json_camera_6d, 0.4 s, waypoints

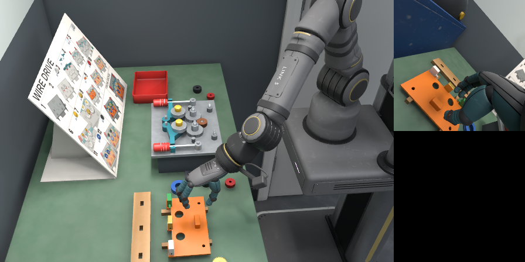R 2 155 871, -13 77 62, -98 0 -20, 37, tips 13 14 104, 20 63 105, 6 63 106. Base. Camera 1583, 0 -76 -66
{"arm": {"position": [0.002, 0.155, 0.871], "rotation": [0.153, 0.632, -0.760, -0.980, -0.004, -0.200], "gripper": 0.037, "thumb": [0.013, 0.014, 0.104], "index": [0.020, 0.063, 0.105], "middle": [0.006, 0.063, 0.106]}, "base": [0.000, 0.000, 0.000]}

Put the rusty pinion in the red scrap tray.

{"arm": {"position": [0.008, 0.051, 0.952], "rotation": [0.613, 0.543, -0.575, -0.786, 0.341, -0.515], "gripper": 0.035, "thumb": [0.013, 0.016, 0.104], "index": [0.020, 0.063, 0.105], "middle": [0.006, 0.063, 0.106]}, "base": [0.000, 0.000, 0.000]}
